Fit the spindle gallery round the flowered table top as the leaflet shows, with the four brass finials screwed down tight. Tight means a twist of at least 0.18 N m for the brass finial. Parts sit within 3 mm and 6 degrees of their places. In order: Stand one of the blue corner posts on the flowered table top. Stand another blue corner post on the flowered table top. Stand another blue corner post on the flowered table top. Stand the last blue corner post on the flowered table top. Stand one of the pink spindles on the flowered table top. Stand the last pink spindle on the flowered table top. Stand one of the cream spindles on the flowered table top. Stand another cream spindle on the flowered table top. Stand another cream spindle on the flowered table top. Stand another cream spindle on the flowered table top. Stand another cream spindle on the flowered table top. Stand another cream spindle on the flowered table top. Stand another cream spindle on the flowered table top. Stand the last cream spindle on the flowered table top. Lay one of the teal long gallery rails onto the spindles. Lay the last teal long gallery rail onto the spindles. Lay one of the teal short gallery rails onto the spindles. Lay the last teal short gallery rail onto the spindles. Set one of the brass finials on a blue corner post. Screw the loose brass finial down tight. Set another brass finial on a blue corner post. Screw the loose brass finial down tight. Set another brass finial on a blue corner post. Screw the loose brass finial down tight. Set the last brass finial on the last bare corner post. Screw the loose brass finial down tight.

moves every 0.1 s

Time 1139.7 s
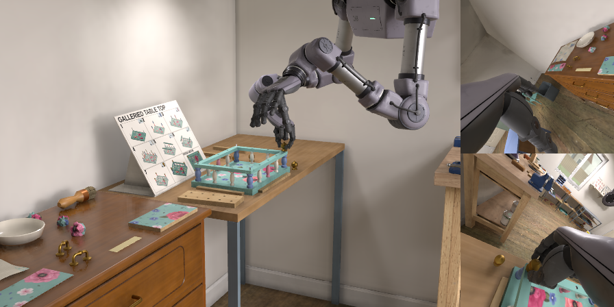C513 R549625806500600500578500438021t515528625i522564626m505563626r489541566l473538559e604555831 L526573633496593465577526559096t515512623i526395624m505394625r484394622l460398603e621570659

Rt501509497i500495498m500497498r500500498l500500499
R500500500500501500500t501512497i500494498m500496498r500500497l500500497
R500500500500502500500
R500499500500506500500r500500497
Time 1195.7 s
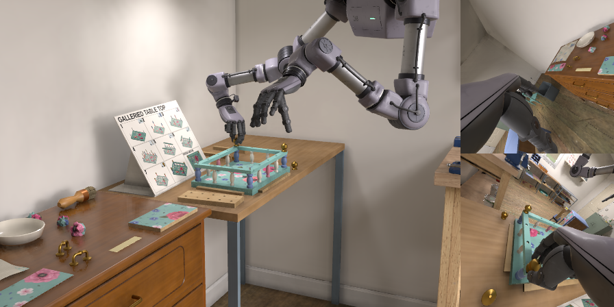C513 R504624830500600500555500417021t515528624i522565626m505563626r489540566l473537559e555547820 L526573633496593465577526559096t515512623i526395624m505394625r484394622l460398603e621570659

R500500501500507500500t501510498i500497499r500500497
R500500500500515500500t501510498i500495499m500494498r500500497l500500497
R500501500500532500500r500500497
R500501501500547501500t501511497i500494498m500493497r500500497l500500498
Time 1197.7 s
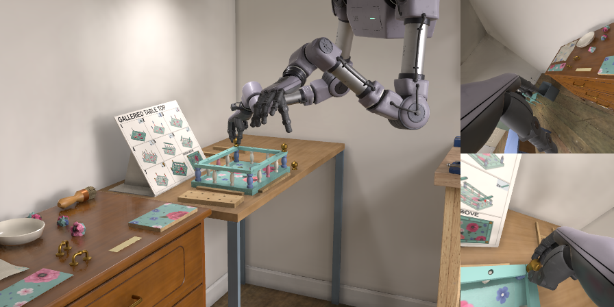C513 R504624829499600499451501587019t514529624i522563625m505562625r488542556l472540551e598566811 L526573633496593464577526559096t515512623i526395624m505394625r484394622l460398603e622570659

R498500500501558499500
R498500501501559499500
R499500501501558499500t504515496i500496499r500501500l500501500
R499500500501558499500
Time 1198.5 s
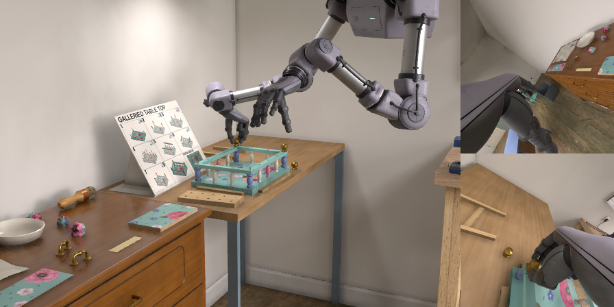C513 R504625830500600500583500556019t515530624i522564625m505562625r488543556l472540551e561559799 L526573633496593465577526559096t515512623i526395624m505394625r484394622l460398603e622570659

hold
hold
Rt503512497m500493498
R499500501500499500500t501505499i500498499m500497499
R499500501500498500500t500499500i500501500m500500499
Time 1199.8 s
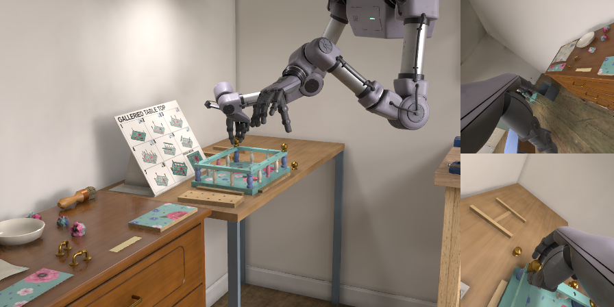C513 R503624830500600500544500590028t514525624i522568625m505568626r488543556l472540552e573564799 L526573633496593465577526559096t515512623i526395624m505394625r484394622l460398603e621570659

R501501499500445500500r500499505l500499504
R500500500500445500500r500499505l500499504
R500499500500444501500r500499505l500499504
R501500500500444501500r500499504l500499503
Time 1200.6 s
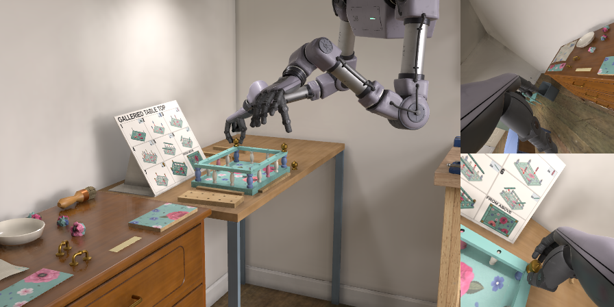C513 R504625829501600501410500544028t514525624i522568625m505568626r489540566l473538559e606560823 L526573633496594465577526559096t515512623i526395624m505394625r484394622l460398603e621570659

R501499500499445500500
R500499501499449500500
R500499501499453500500
R500500502499455500500
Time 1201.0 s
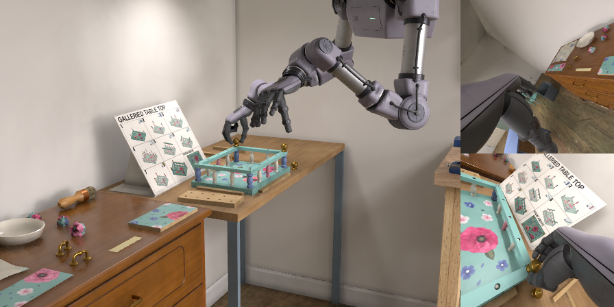C513 R504625829500600502404501473028t514525624i522568625m505568626r489540566l473538560e603549839 L526573633496593465577526559096t515512623i526395624m505394625r484394622l460398603e621570659

R500499502498456499500
R499499501498455499500
R499498500498452499500
R500499499499448500500
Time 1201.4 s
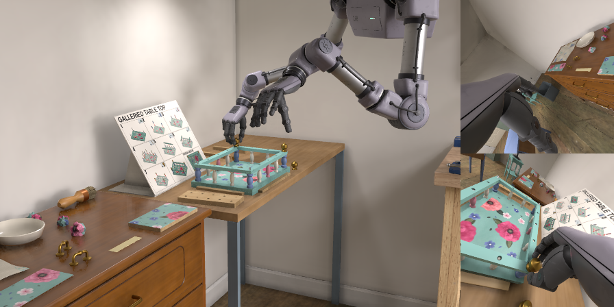C513 R504625830500600502439501421028t514525624i522568625m505568626r489540566l473538560e590544843 L526573633496593465577526559096t515512623i526395624m505394625r484394622l460398603e621570659

R499498500499445500500
R499499500499444499500
R499498499499444498500
R500498499500446498500
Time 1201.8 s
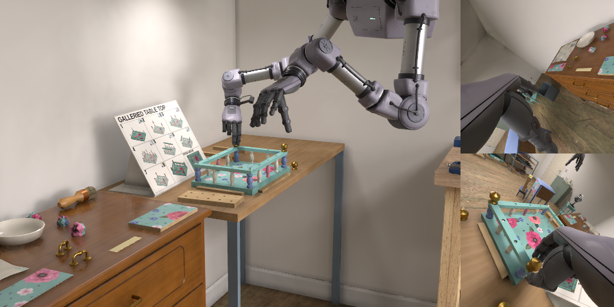C513 R504625830498600500512501401028t514525624i522568625m505568626r489540566l473538560e569547831 L526573633496593464577526559096t515512623i526395624m505394625r484394622l460398603e621570659

R500498499500456498500
R500499499500469498500
R501499499500484498500
R501499499501494498500
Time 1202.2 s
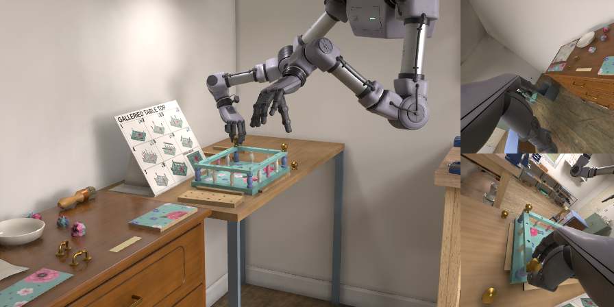C513 R504625830499600499556500417028t514525624i522568625m505568626r489540566l473538560e555547820 L526573633496593464577526559096t515512623i526395624m505394625r484394622l460398603e622570659

hold
hold
Rt501501500i500499500m500497499
Rt501505500i500496500m500494499
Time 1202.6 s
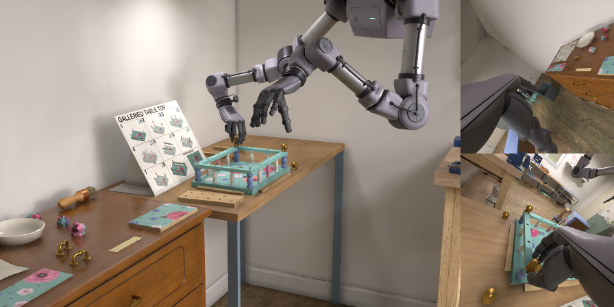C513 R504624830500600500557500418028t514525624i522568625m505568626r489540566l473538560e555547819 L526573633496593465577526559096t515512623i526395624m505394625r484394622l460398603e621570659

R500500500500501500500i500496500
Rt500504500i500495500m500496500
R500500500500501500500t500499500i500498500m500501500
R500500500500501500500t500505499i500498499m500498499l500500499
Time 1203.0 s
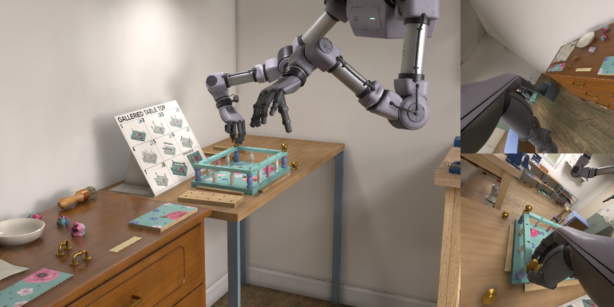C513 R504624830500600500556500417021t515528625i522564626m505564625r489540566l473538560e555547819 L526573633496593465577526559096t515512623i526395624m505394625r484394622l460398603e621570659

Rt501510497i500496498m500495498r500500497l500500497
R500500500500502500500
R500500500500507500500r500500497l500500497
R500500500500515500500r500500497l500500498
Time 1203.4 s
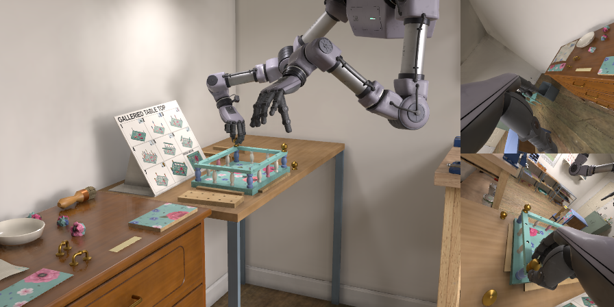C513 R504625830500600500554500416019t515530624i522564625m505563625r489540563l473538557e556547821 L526573633496593465577526559096t515512623i526395624m505394625r484394622l460398603e621570659

R500500500500532500500i500496499l500500498
R500500500500547501500t501509498r500500497l500500498
R500500500499555501500t501510498i500495499m500495498r500501497l500500498
R500500500499558501500t501511497i500494499l500501498
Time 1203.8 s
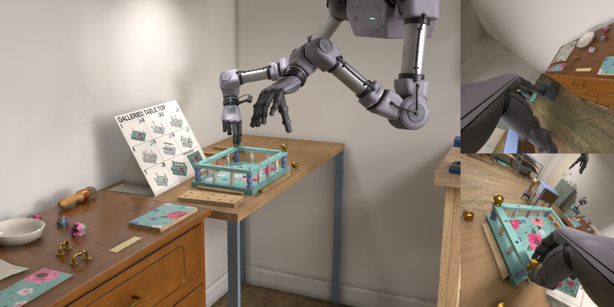C513 R504625830500600501498501400019t515530624i522564625m505563625r489540559l473538554e573547833 L526573633496594465577526559096t515512623i526395624m505394625r484394622l460398603e621570659

R500500500499559501500t501512497i499493499m500494498r500501497l500501498
R500501500500557501500r500501498l500501498
R499501500500553501500r500501498
R499500499500548502500r500501499l500501499
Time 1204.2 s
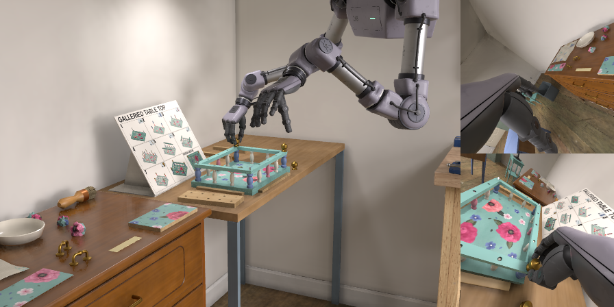C513 R504625829502600501433502426019t515530624i522564625m505563625r488542557l473539552e594544844 L526573633496594465577526559096t515512623i526395624m505394625r484394622l460398603e621570659

R499500500500544502500
R499500499500544502500
R499500499500545501500
R498501500501548501500
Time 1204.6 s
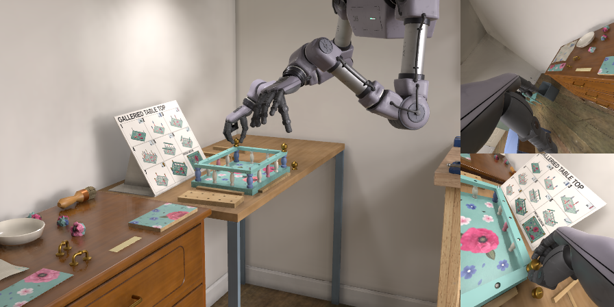C513 R504625829501600499401501487019t515530624i522563625m505563625r488543556l472540551e605550837 L526573633496593465577526559096t515512623i526395624m505394625r484394622l460398603e621570659

R498501500501554501500
R498500500502557501500t502514496
R498500500502558500500
R498500500501558500500
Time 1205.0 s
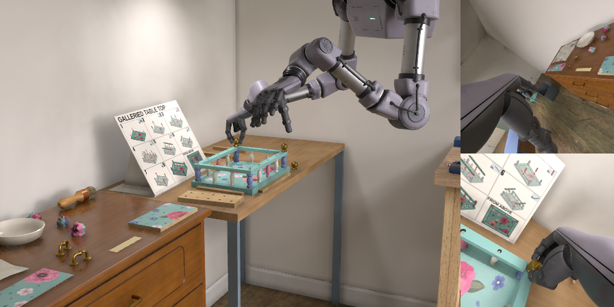C513 R504625829500600499415501552019t515529624i522563625m505562625r488543556l472540551e604562820 L526573633496593465577526559096t515512623i526395624m505394625r484394622l460398603e621570659

R498500501501559500500
R498500501501558499500
R498500501501559499500
R499500501501558499500
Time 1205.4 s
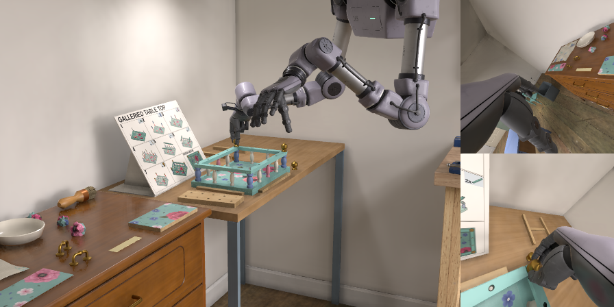C513 R504625829499600499489501599019t514529624i522563625m505562625r488543556l472540551e589567804 L526573633496593464577526559096t515512623i526395624m505394625r484394622l460398603e622570659

R499500501501558499500
R499500501501558498500
R499500501501557498500
R499500500500546498500
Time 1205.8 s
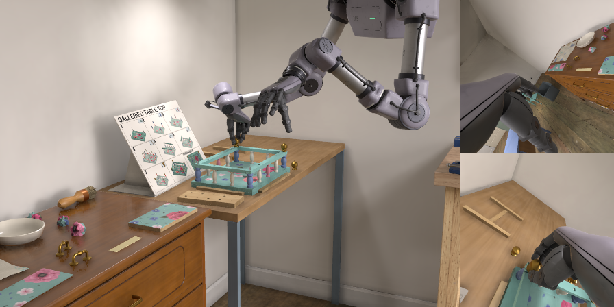C513 R503625830499600500565501576019t513530624i522563625m505563625r488543556l472540551e567562798 L526573633496593465577526559096t515512623i526395624m505394625r484394622l460398603e622570659

R500499500500531499500t505514496
R500499501500516499500
hold
R499500501500501499500
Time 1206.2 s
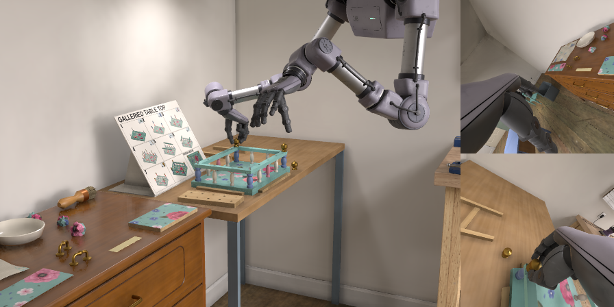C513 R504625830500600500584500554019t515530624i522563625m505563625r488543556l472540551e560558799 L526573633496593465577526559096t515512623i526395624m505394625r484394622l460398603e621570659

hold
R499500501500500500500
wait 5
Rt503512497
Rt501506499i500497499m500497499
R499500501500499500500t500499500i500501500m500500501
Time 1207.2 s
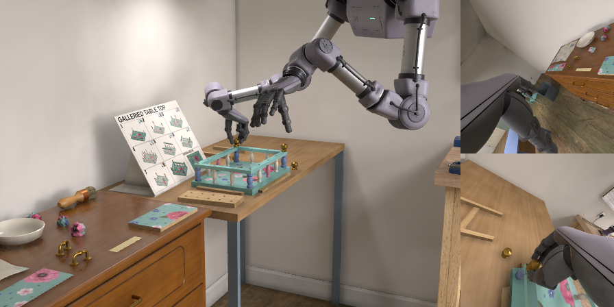C513 R504625830500600500584500554020t515529624i522564625m505563625r488543556l472540551e559558799 L526573633496593465577526559096t515512623i526395624m505394625r484394622l460398603e621570659

R499500501500498500500m500501500
Ri500501500
R500500500500497500500t501500500i500501500m500501499
R500500500500494500500t501499500i500502500m500502500
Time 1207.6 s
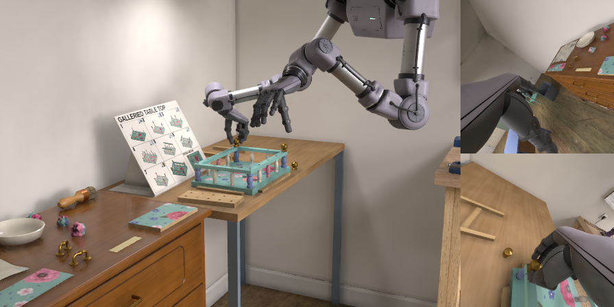C513 R504625830500600500582500557023t515528624i522565625m505565625r488543556l472540551e560559799 L526573633496593465577526559096t515512623i526395624m505394625r484394622l460398603e621570659

R500500500500485500500t500497500i500503500m500503500
R499500500500475500500
R500500499500461500500t500499500
R500500499500451500500i500501500r500499504l500499503
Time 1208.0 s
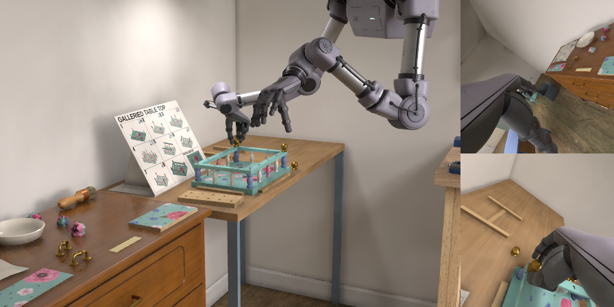C513 R503624830500600500552500585028t515525624i522568625m505568625r488542556l472540551e568562798 L526573633496593465577526559096t515512623i526395624m505394625r484394622l460398603e621570659

R501501499500445500500r500499505l500499504
R501501500501445500500r500499505l500499505
R501500500501445501500r500499505l500499505
R501500500500445501500r500499505
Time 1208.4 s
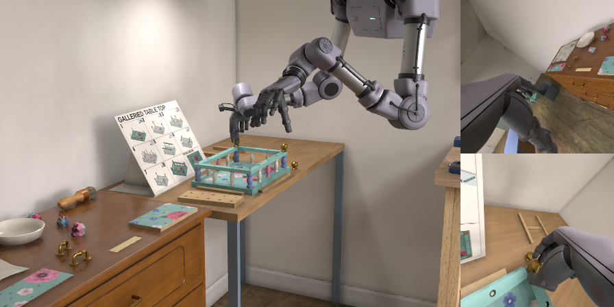C513 R503625830501600500487500599028t515526624i522568625m505568625r489541562l473538557e588567803 L526573633496593465577526559096t515512623i526395624m505394625r484394622l460398603e621570659

R501500500499444500500l500499503
R500500500499445501500
R500499500499445501500
R501500500499444501500
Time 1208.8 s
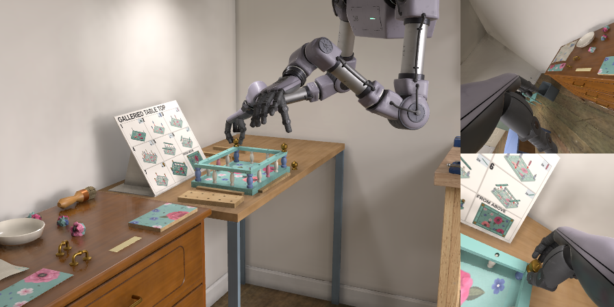C513 R503625829501600501421500561028t515526624i522568625m505568625r489540565l473537560e604563818 L526573633496594465577526559096t515512623i526395624m505394625r484394622l460398603e621570659

R501499500499443501500
R500499500499446501500
R500499500499448501500
R500499501499453500500
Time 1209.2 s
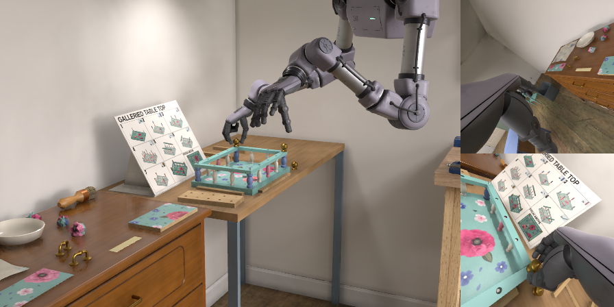C513 R504625829500600501402500481028t515526624i522568625m505568625r489540566l473537560e605552836 L526573633496593465577526559096t515512623i526395624m505394625r484394622l460398603e621570659

R500500502499455499500
R500500502499456499500
R499499501498454499500
R499498500498452499500
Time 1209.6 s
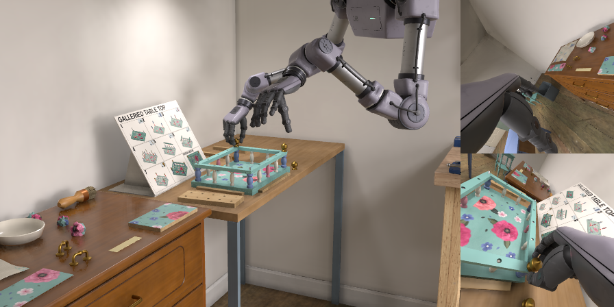C513 R504625830500600501432501427028t515526624i522568625m505568625r489540566l473537560e594544844 L526573633496593465577526559096t515512623i526395624m505394625r484394622l460398603e621570659

R499497500498446500500
R499498499499444500500
R499499499499445499500
R500499499499444498500
